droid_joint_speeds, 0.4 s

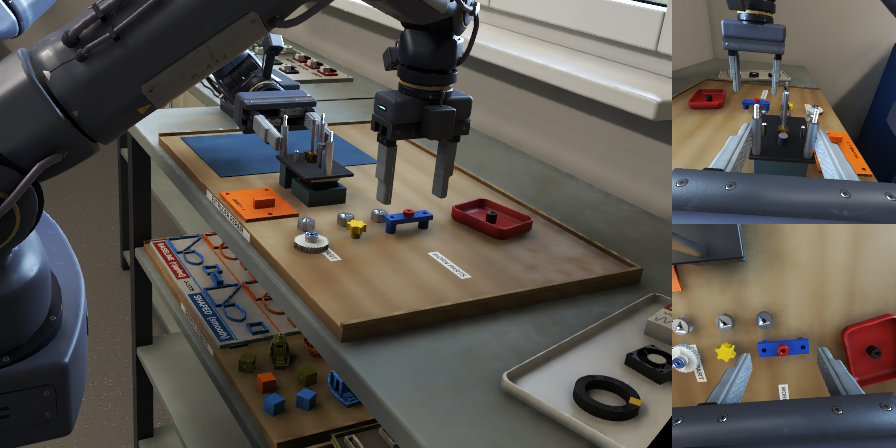R joints -3 53 26 69 -41 75 -53, 571 -76 69, 0 0 -100, 100 0 0, 70. L joints 21 51 3 86 56 80 41, 510 116 80, 0 -99 -13, -100 1 0, 65. Torso joints 409. Camera 37 -844 405, 45 80 -39, 89 -46 8

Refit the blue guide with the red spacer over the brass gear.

[0.02, 0.06, -0.03, 0.05, -0.03, -0.11, 0.03, 0.36, 0.00, 0.00, 0.00, 0.00, 0.00, 0.00, 0.00, 0.50, 0.000]
